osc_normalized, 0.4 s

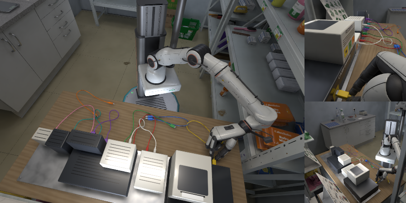R 754 126 46, 49 -29 -82, -46 -89 3, 0, tips 21 54 177, 23 78 179, 9 62 106, -14 57 94, -30 56 84. Base. Camera 866 -269 810, -54 18 -82, 23 97 5

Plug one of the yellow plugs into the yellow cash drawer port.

[0.021, -0.009, 0.002, 0.000, 0.000, 0.000, 1.00, 0.014, 0.100, -0.044, 0.023, -0.130, -0.047, 0.000, -0.006, -0.032, 0.000, 0.000, -0.026, 0.004, 0.000, -0.026, 0.000, 0.000, 0.000]
